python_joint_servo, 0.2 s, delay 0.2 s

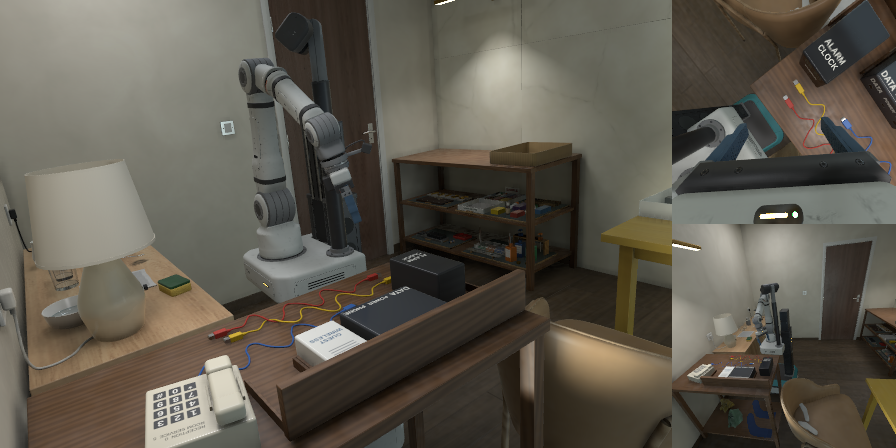R joints -92 -3 124 16 53 -69, -4 380 187, -23 11 -97, 47 88 -1, 105. Torso joints 420. Base. Camera 594 1357 479, -47 -84 -27, -85 51 -11
arm.servo_j([-1.609, -0.047, 2.161, 0.282, 0.923, -1.205])
arm.gripper.move(0.105)
torso.move(0.420)
base.move(0.000, 0.000, 0.000)

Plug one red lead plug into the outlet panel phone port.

arm.servo_j([-1.592, 0.170, 2.167, 0.363, 0.819, -1.707])
arm.gripper.move(0.047)
